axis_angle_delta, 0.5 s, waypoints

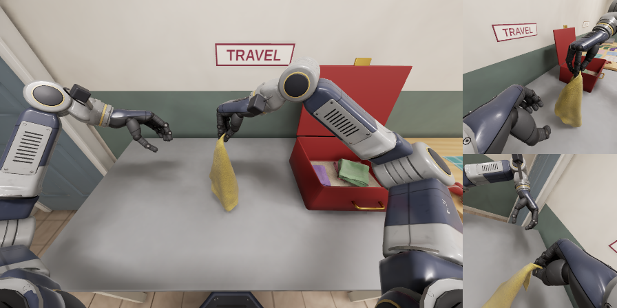R 488 20 1140, 4 24 -97, 56 80 22, 0, tips 17 42 125, 23 54 127, 2 48 124, -13 47 122, -28 49 109. L 489 215 1117, -22 -52 -83, -85 51 -10, 41, tips 15 -19 124, 21 -75 125, 4 -75 125, -13 -75 122, -27 -77 109. Base. Head 0 42. Camera 118 1 1406, 74 0 -67, 0 -100 0

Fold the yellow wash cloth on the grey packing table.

right position: 0.2 -1.0 0.9; rotation: -0.16 -0.70 0.70 15.4; thumb: 0.3 3.6 -1.9; index: -0.4 -2.4 -1.1; middle: 0.2 -0.8 -0.4; ring: 0.0 0.0 0.0; little: 0.0 0.0 0.0
left position: 0.0 -1.3 -2.4; rotation: -0.56 0.40 0.72 11.8; gripper: 4.1; thumb: -0.1 0.0 0.0; index: 0.0 0.0 0.0; middle: 0.0 0.0 0.0; ring: 0.0 0.0 0.0; little: 0.0 0.0 0.0
base: 0.0 0.0 0.0
